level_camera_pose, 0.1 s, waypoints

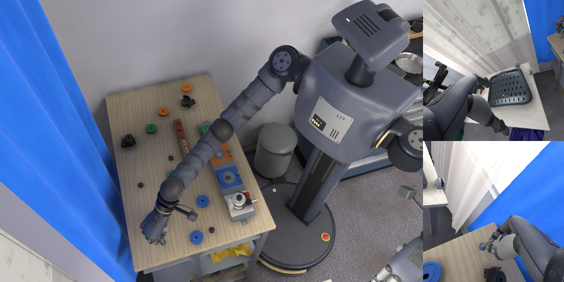R -178 1119 372, 0 100 1, -62 1 -78, 0, tips 15 37 124, 16 55 126, 6 44 69, -10 40 61, -21 39 55. L 405 800 189, 0 100 0, 75 0 66, 96, tips 15 12 123, 21 -106 124, 4 -106 125, -13 -107 122, -28 -104 102. Base. Camera 1199, 0 82 57, 100 0 0
R455780343500600501438501422000t500500500i500500500m500500500r500500500l500500500 L601700297500600500575500566096t500500500i500500500m500500500r500500500l500500500 B500500500

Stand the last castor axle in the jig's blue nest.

R463777351501600502450503413000t500507498i501491497m500500497r500501498l500501498 L602700297500600500575500566096
